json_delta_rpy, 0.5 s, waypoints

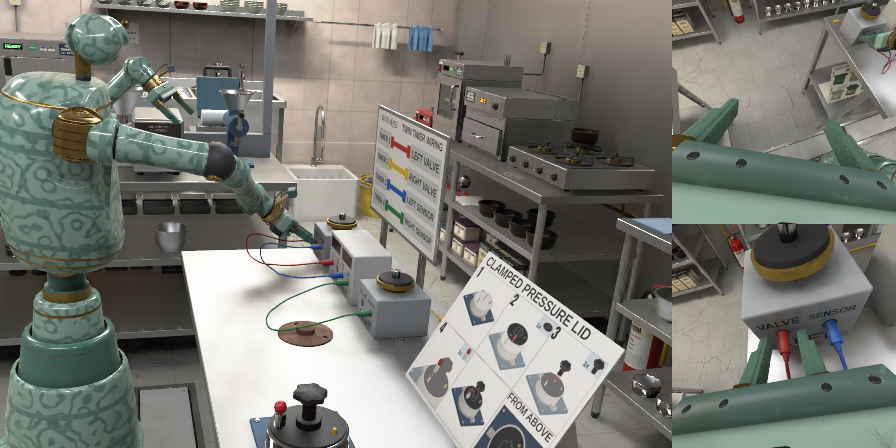R 667 -42 58, 82 1 -57, 0 -100 -1, 34. L 344 478 318, 69 -26 -68, -46 -88 -14, 110. Base. Camera 171 -1940 708, 28 91 -29, 96 -27 7

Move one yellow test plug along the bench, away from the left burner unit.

{"right": {"position": {"x": -30.0, "y": -33.2, "z": 40.0}, "rotation": {"roll": -0.1, "pitch": -0.1, "yaw": 0.0}}, "left": {"position": {"x": 0.3, "y": 0.1, "z": 0.4}, "rotation": {"roll": 0.0, "pitch": -0.2, "yaw": 0.0}}, "base": {"forward": 0.0, "left": 0.3, "turn_left": 0.0}}
